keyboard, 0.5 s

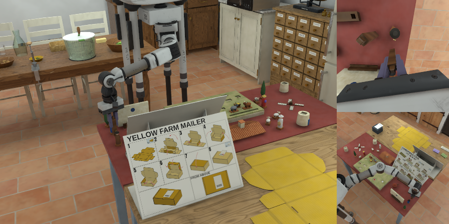R -300 763 1387, 0 100 -1, -79 -1 -61, 17. Base. Camera 847, -2 46 89, 100 5 0

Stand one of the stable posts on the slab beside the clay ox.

> d42 r25 w26 q3 x17
